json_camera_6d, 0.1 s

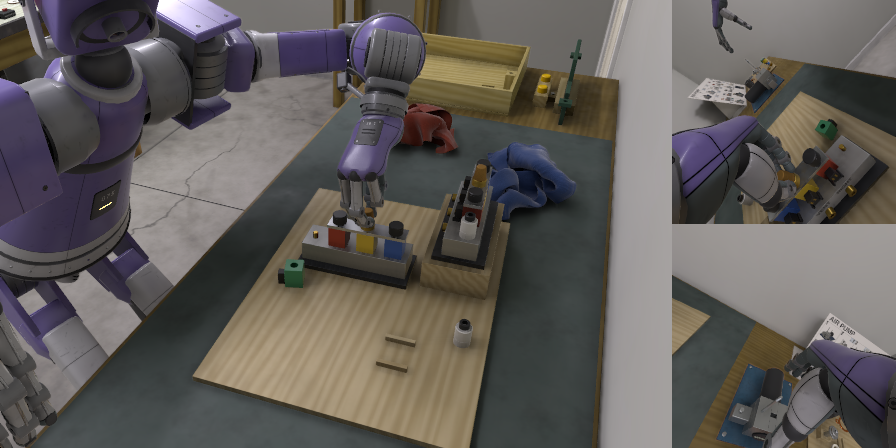R -256 114 448, 0 81 58, 84 32 -44, 96, tips 15 -12 123, 21 106 124, 4 106 125, -13 107 122. L 44 -14 872, 14 86 49, 47 -49 73, 8, tips 15 -34 124, 23 -56 124, 6 -58 124, -11 -43 56. Base. Camera 603, 0 -81 -58
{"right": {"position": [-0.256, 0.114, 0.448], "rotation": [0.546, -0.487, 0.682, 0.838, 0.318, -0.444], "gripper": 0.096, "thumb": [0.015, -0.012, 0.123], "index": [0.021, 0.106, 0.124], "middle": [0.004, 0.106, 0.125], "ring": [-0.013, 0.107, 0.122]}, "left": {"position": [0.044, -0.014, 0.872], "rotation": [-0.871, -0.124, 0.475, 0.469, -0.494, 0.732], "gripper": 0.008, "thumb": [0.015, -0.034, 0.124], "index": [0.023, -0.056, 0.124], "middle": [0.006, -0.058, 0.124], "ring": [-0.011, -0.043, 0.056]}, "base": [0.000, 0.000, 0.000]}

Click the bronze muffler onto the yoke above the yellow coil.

{"right": {"position": [-0.254, 0.115, 0.447], "rotation": [0.546, -0.487, 0.682, 0.838, 0.320, -0.442], "gripper": 0.096, "thumb": [0.015, -0.012, 0.123], "index": [0.021, 0.106, 0.124], "middle": [0.004, 0.106, 0.125], "ring": [-0.013, 0.107, 0.122]}, "left": {"position": [0.045, -0.002, 0.880], "rotation": [-0.872, -0.142, 0.469, 0.471, -0.503, 0.725], "gripper": 0.000, "thumb": [0.018, -0.061, 0.113], "index": [0.021, -0.045, 0.120], "middle": [0.006, -0.046, 0.119], "ring": [-0.011, -0.043, 0.055]}, "base": [0.000, 0.000, 0.000]}
